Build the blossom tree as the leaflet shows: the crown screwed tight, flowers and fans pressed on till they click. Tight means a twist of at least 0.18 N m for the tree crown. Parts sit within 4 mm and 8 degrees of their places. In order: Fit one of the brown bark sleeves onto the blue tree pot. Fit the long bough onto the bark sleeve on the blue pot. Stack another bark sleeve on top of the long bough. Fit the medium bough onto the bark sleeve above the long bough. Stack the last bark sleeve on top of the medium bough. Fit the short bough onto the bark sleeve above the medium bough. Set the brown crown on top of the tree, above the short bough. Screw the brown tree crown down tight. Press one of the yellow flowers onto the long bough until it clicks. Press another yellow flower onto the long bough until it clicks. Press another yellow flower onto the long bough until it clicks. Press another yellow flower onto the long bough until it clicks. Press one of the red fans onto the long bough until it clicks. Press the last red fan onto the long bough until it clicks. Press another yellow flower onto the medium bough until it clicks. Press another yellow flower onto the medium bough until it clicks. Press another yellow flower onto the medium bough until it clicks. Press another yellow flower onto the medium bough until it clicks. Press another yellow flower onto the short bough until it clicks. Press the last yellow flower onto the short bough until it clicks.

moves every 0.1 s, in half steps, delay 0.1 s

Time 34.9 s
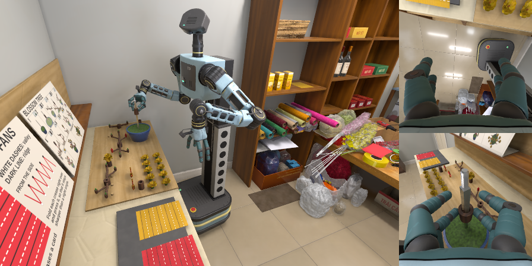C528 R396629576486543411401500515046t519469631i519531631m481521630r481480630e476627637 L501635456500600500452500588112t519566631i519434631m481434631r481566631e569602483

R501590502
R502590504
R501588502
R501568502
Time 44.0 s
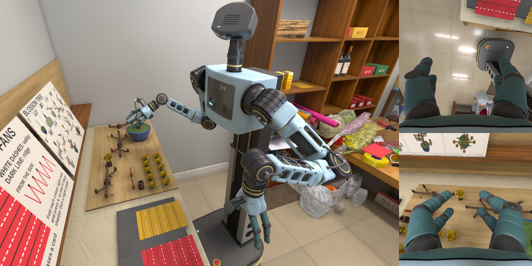C528 R404628519421551465460500591047t519468632i519532631m481531631r481468631e519628530 L539635357500600500452500588112t519566631i519434631m481434631r481566631e607602384

R455554537501552497500
R455556537501552497500
R453558538501552497500e468504437
R453560538501552497500e463502455
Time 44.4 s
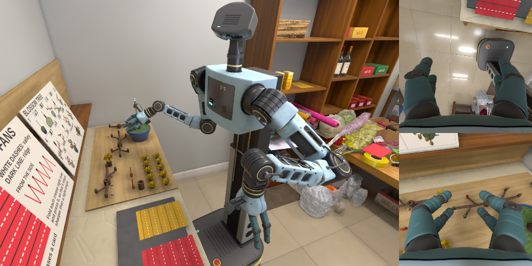C528 R397637526415552489488501599047t519468632i519532631m481531631r481468631e516629518 L539635357500600500452500588112t519566631i519434631m481434631r481566631e607602384

R451560539501552497500e456502460
R448564540501550497500e445500459
R444566542501550497500e433496451
R439574546501550497500e419490444
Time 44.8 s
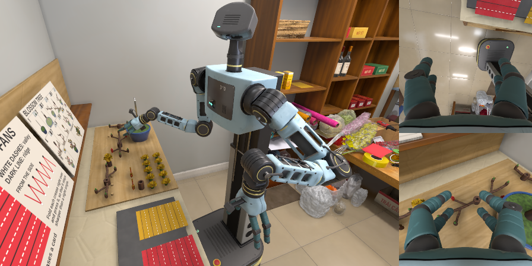C528 R389648533417554514516500599047t519468632i519532631m481531631r481468631e509630511 L539635357500600500452500588112t519566631i519434631m481434631r481566631e607602384

R439578544499548498500e406484441
R441578539499540498500e408480451
R450568531499532498500e418478466
R467546519e444484481
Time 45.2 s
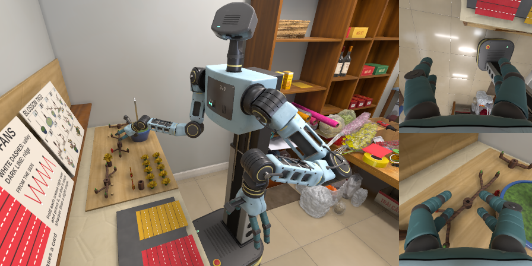C528 R379661541424555535542500591047t519468632i519532631m481531631r481468631e495628503 L539635357500600500452500588112t519566631i519434631m481434631r481566631e607602384

hold
hold
hold
hold
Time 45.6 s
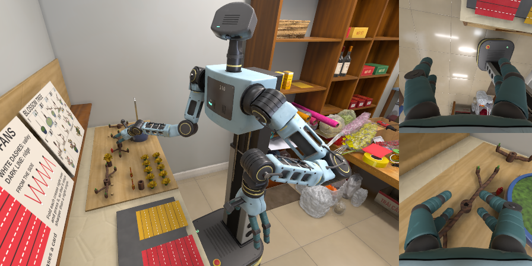C528 R375667544428556541549500587047t519468632i519532631m481531631r481468631e488626501 L539635357500600500452500588112t519566631i519434631m481434631r481566631e607602384

hold
R489516509
R479532518
R472544521499502498500
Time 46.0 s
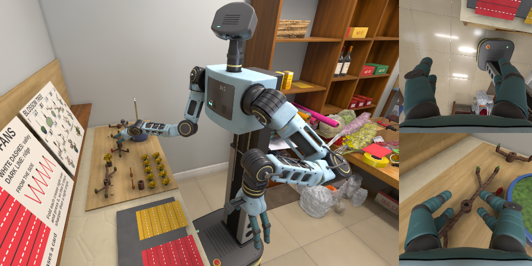C528 R375667544428556541549500587047t519468632i519532631m481531631r481468631e487626501 L539635357500600500452500588112t519566631i519434631m481434631r481566631e607602384

R474544520
R479536516
R487524510
hold
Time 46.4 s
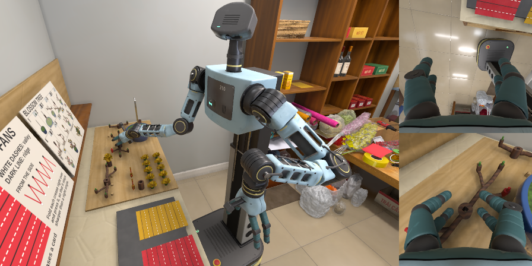C528 R370675547429556542550499587047t519468632i519532631m481531631r481468631e481624504 L539635357500600500452500588112t519566631i519434631m481434631r481566631e607602384

R499504503
hold
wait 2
Rm500489500r500511500
Rm500483496r500517496
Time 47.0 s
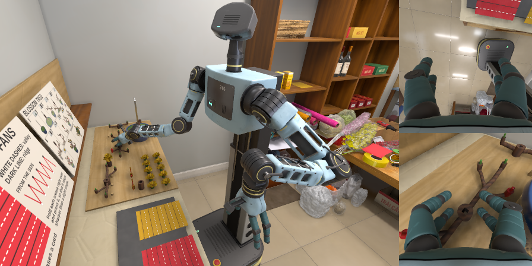C528 R369676548429556541550500587047t519468632i519532631m481531631r481468631e479624505 L539635357500600500452500588112t519566631i519434631m481434631r481566631e607602384

Rm500483496r500517496
Rm500483495r500517495
Rm500483494r500517494
hold
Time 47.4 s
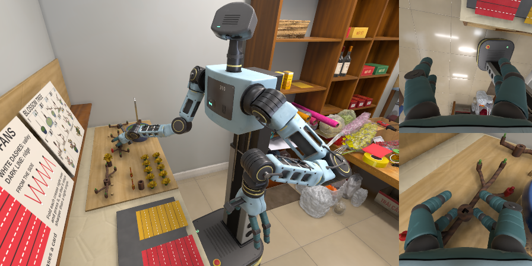C528 R369676548429556541550500587047t519468632i519532631m481521630r481479630e479624505 L539635357500600500452500588112t519566631i519434631m481434631r481566631e607602384

hold
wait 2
R488494507
R476486515
R459468527498496501500
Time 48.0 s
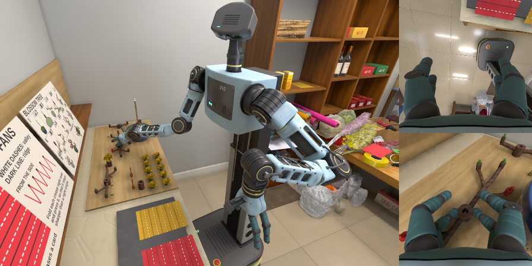C528 R369676548429556541550500587047t519468632i519532631m481521630r481479630e479624505 L539635357500600500452500588112t519566631i519434631m481434631r481566631e607602384

R455450531498492501500
R478420525500482500500
R513400510501474502500e548526551
R547390493501464502500
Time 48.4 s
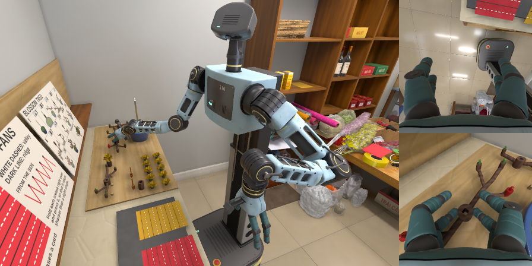C528 R362669552427556539547500588047t519468632i519532631m481521630r481479630e475623510 L539635357500600500452500588112t519566631i519434631m481434631r481566631e607602384

R564390483499458503500
R570396480498454501500
R569402483500454500500
R568408486500452500500
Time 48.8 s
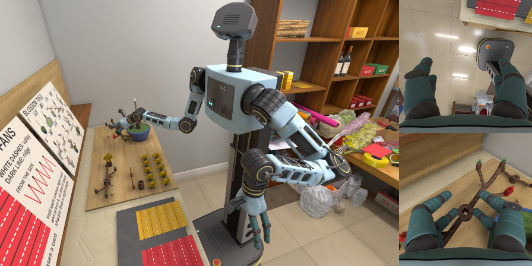C528 R371651550420556523528500596047t519468632i519532631m481521630r481479630e489628520 L539635357500600500452500588112t519566631i519434631m481434631r481566631e607602384

R568412490500452500500
R567412494500452500500
R566412497498452501500
R564414501498452501500e536474591
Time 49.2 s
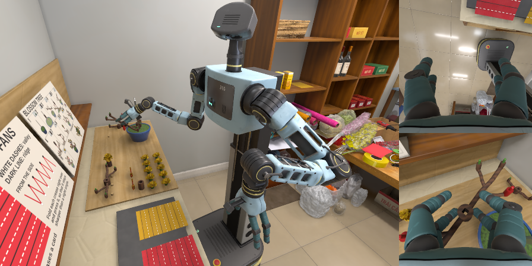C528 R382636548417556502502500600047t519468632i519532631m481521630r481479630e499628533 L539635357500600500452500588112t519566631i519434631m481434631r481566631e607602383

R563416503500450500500e529470586
R560416507500450500500e519468579
R559414511500452500500
R556412519498452501500
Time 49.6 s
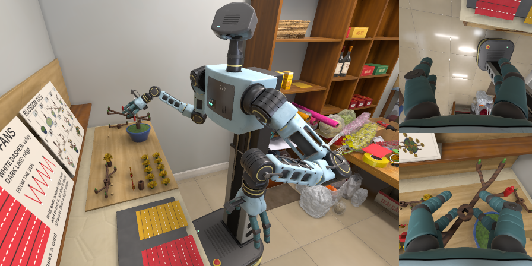C528 R392622547420556479474500597047t519468632i519532631m481521630r481479630e504624547 L539635357500600500452500588112t519566631i519434631m481434631r481566631e607602383

R554412524500452500500
R549410533500452500500
R544410542500452500500
R536412558500454500500
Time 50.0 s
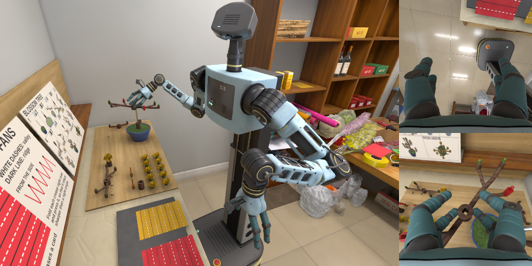C528 R401608550428556458449500586047t519468632i519532631m481521630r481479630e503618557 L539635357500600500452500588112t519566631i519434631m481434631r481566631e607602384

R525416572498454501500
R508428588500456500500
R488442601500456500500e433402571
R462474604500460500500e431388567
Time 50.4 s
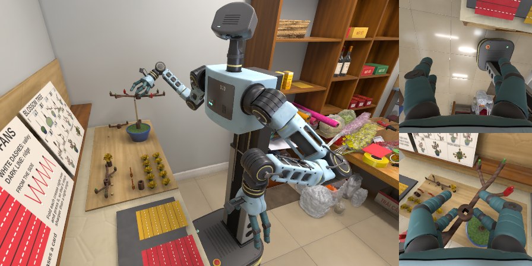C528 R406594560442556441428500570047t519468632i519532631m481521630r481479630e494609567 L539635357500600500452500588112t519566631i519434631m481434631r481566631e607602384

R442504597500464500500e427386552
R441534565500472500500
R453550532501480502500
R473540508
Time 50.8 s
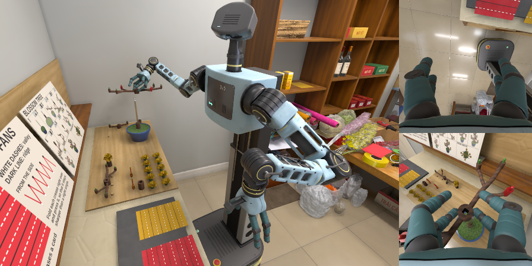C528 R399593575457555428414500551047t519468632i519532631m481521630r481479630e482591576 L539635357500600500452500588112t519566631i519434631m481434631r481566631e607602384

R489524500503498501500
hold
hold
hold
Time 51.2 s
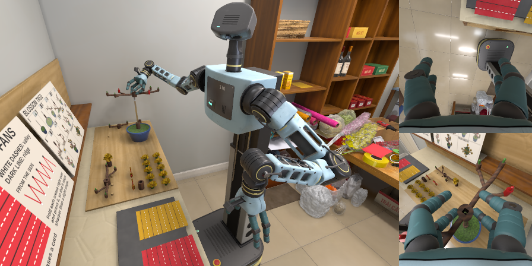C528 R395598576460555427412500547047t519468632i519532631m481521630r481479630e479588576 L539635357500600500452500588112t519566631i519434631m481434631r481566631e607602383

hold
R499500498500504500500
R500502496500508500500
R502506495500508500500
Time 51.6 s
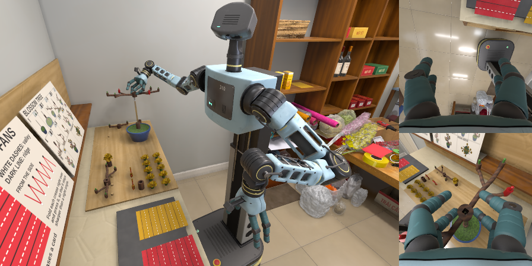C528 R395599576460555427412500548047t519468632i519532631m481521630r481479630e479589576 L539635357500600500452500588112t519566631i519434631m481434631r481566631e607602383

R502508495500506500500
R503512497
R502512499
R502514499
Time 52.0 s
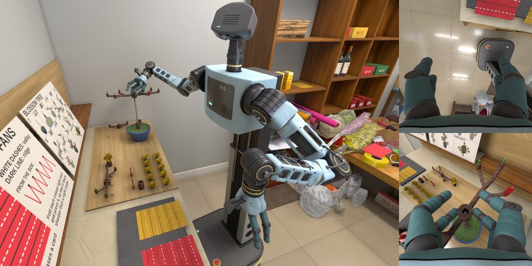C528 R395600576457555429414500551047t519468632i519532631m481521630r481479630e481591576 L539635357500600500452500588112t519566631i519434631m481434631r481566631e607602383

R502514499
R502514499
R502512499
R502512499
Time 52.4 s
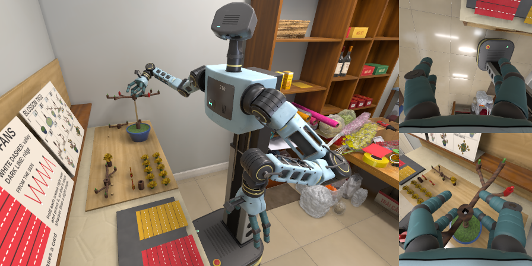C528 R395603576457555429414500552047t519468632i519532631m481521630r481479630e481592575 L539635357500600500452500588112t519566631i519434631m481434631r481566631e607602383

R502512499
R502510499
hold
hold
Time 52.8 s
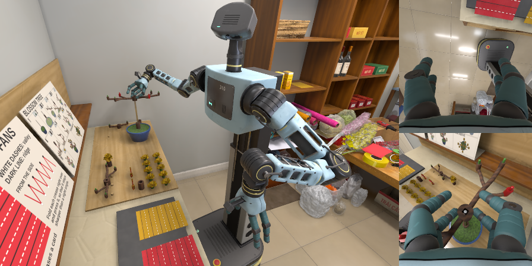C528 R395605576457555429414500552047t519468632i519532631m481521630r481479630e481593575 L539635357500600500452500588112t519566631i519434631m481434631r481566631e607602383

hold
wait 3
R504498498
hold
R503498497
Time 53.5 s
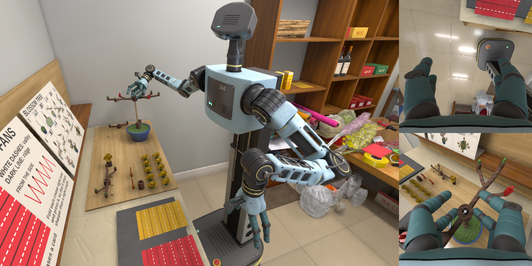C528 R395605576457555429414500552047t519468632i519532631m481521630r481479630e482593575 L539635357500600500452500588112t519566631i519434631m481434631r481566631e607602383

hold
hold
hold
R502528499
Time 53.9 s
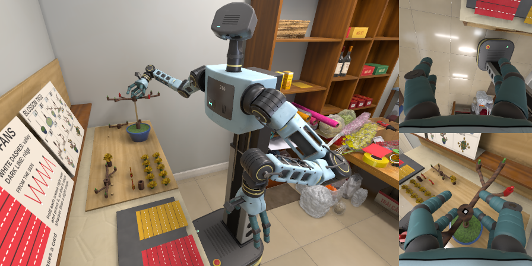C528 R395605575457555429414500552047t519468632i519532631m481521630r481479630e482593575 L539635357500600500452500588112t519566631i519434631m481434631r481566631e607602383

R503558501
R504584500
R504590500500498500500
R504592500
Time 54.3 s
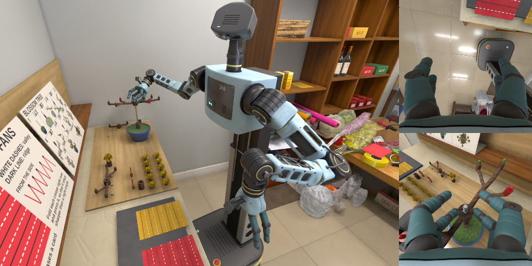C528 R395615575457555428414500551047t519468632i519532631m481521630r481479630e482595574 L539635357500600500452500588112t519566631i519434631m481434631r481566631e607602383

R504592500
R504592500
R504594500
R504594500
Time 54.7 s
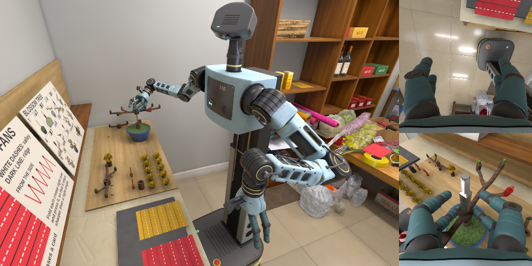C528 R395630575458555428414500551047t519468632i519532631m481521630r481479630e481599571 L539635357500600500452500588112t519566631i519434631m481434631r481566631e607602384

R504588500
R504568500
R504544500502500499500
hold
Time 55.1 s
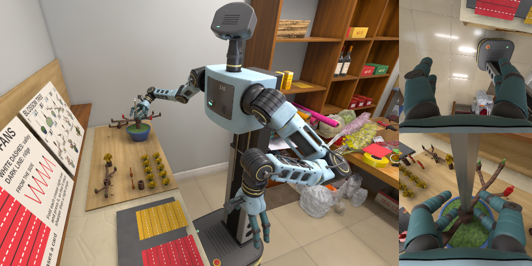C528 R395644575458555428414500551047t519468632i519532631m481521630r481479630e478600569 L539635357500600500452500588112t519566631i519434631m481434631r481566631e607602384

R503508501
hold
hold
hold
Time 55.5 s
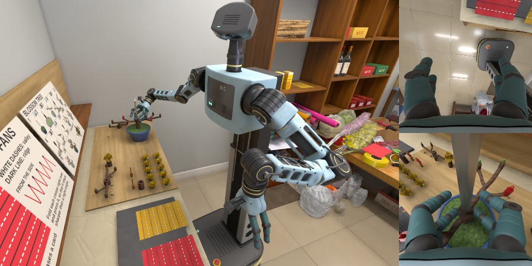C528 R395646575458555428414499550047t519468632i519532631m481521630r481480630e477600568 L539635357500600500452500588112t519566631i519434631m481434631r481566631e607602384

Rm500487496r500512496
Rm500496499r500504499
Rt500499500i500501500m500501500r500499500
R503498501t500498500i500502500m500502500r500498500
R503484501t500499500i500499500r500498500
R503464501t500501500i500499500e516494512
R501434497t500501500
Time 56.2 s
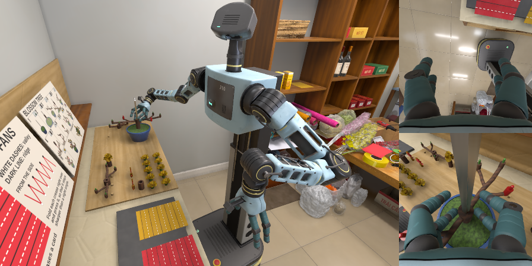C528 R395645576458555428414500551049t519467632i519532631m481524631r481477630e477600568 L539635357500600500452500588112t519566631i519434631m481434631r481566631e607602383

R499410494
R490390482500502500500m500507500r500494501
R481380467r500493501
R470380446498504501500m500507500r500493501
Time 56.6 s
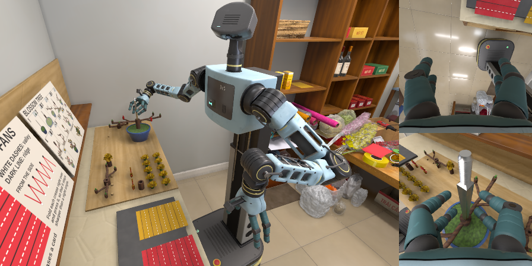C528 R394630574457556429414500551048t519468632i519532631m481526631r481475630e481599571 L539635357500600500452500588112t519566631i519434631m481434631r481566631e607602383

R462388427498504501500
R456402410498506501500
R454416396498506501500e486496497
R456432384498506501500r500499500
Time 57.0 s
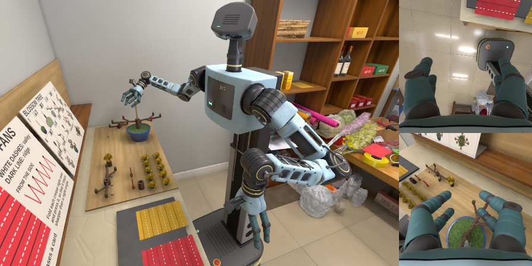C528 R387613562455556430416500554048t519468632i519532631m481531630r481470631e481598572 L539635357500600500452500588112t519566631i519434631m481434631r481566631e607602383

R461446375498506501500
R469462369498508501500
R477474364499508503500
R489490361499508503500
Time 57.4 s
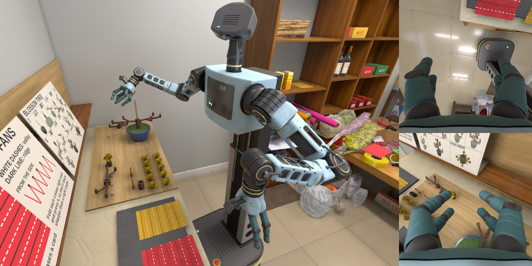C528 R380604542453557432418500557048t519468632i519531631m481531630r481469631e478598571 L539635357500600500452500588112t519566631i519434631m481434631r481566631e607602383

R499502358498508501500
R513516359498508501500e506518489
R522524361498508501500
R535536367498508501500
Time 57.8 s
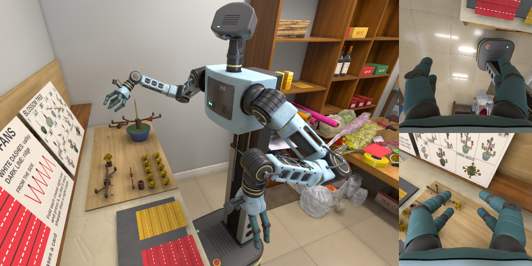C528 R380605519449557435421500561048t519468632i519531631m481531630r481469631e478600569 L539635357500600500452500588112t519566631i519434631m481434631r481566631e607602383

R545544373498508501500
R554554380498508501500
R564560387498508501500
R572564394498508501500
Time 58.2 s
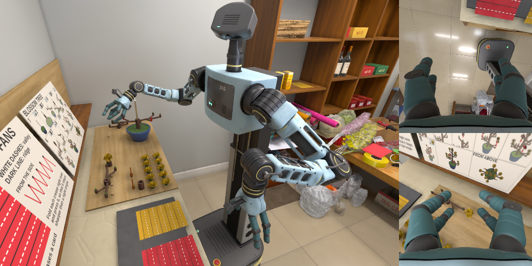C528 R386613498446557438424500565048t519468632i519531631m481531630r481469631e480604566 L539635357500600500452500588112t519566631i519434631m481434631r481566631e607602383

R577568401498508501500
R582570407498508501500
R584572413498508501500
R588574418500506500500
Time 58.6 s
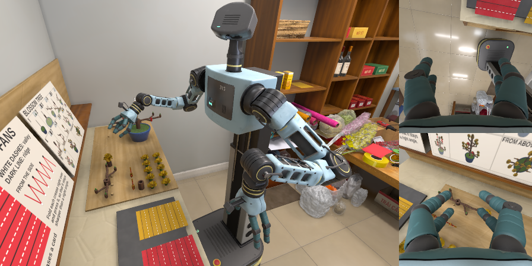C528 R398625481443556440428500569047t519468632i519531631m481531630r481469631e486612561 L539635357500600500452500588112t519566631i519434631m481434631r481566631e607602383

R591578423500506500500
R593580429500506500500
R596584434500506500500
R595584439500506500500
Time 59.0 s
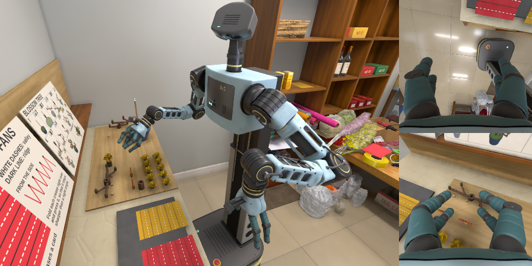C528 R413638468440556443431499572047t519468632i519531631m481531630r481469631e498620553 L539635357500600500452500588112t519566631i519434631m481434631r481566631e607602383

R594586441499506498500
R593590444499506498500e595510448
R586592447
R565588454500502500500
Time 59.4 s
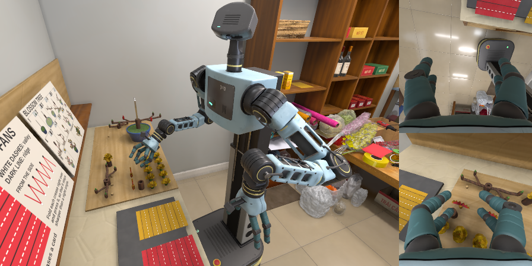C528 R428653458438556445433500574047t519468632i519531631m481531630r481469631e514625543 L539635357500600500452500588112t519566631i519434631m481434631r481566631e607602383

R542576462500502500500
R521552478
hold
R502508499
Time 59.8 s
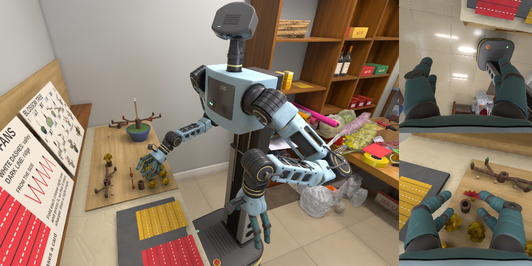C528 R435664452438556446434500575047t519468632i519531631m481531630r481469631e523625536 L539635357500600500452500588112t519566631i519434631m481434631r481566631e607602384

hold
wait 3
R499500503
R498502505
hold
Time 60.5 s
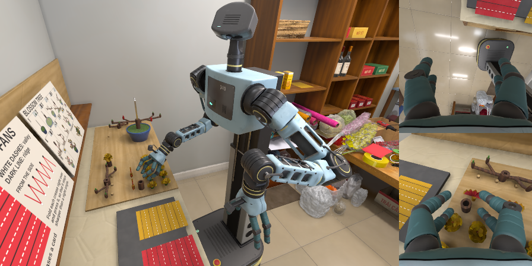C528 R435665452438556446434500575047t519468632i519531631m481531630r481469631e523625535 L539635357500600500452500588112t519566631i519434631m481434631r481566631e607602384

hold
R499500503
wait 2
R490514493
R479528483498500501500
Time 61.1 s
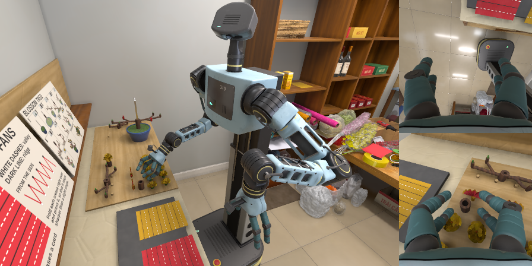C528 R435665452438556446434500575047t519468632i519531631m481531630r481469631e523625535 L539635357500600500452500588112t519566631i519434631m481434631r481566631e607602384

R473540477
R474542476
R480534485
R489522490
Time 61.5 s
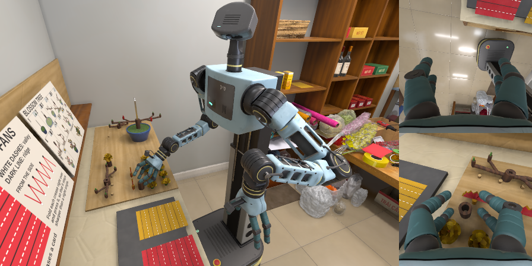C528 R431672448438556445434500575047t519468632i519531631m481531630r481469631e519627531 L539635357500600500452500588112t519566631i519434631m481434631r481566631e607602384

R495510498
R498504501
hold
hold
Rm500491500r500509500
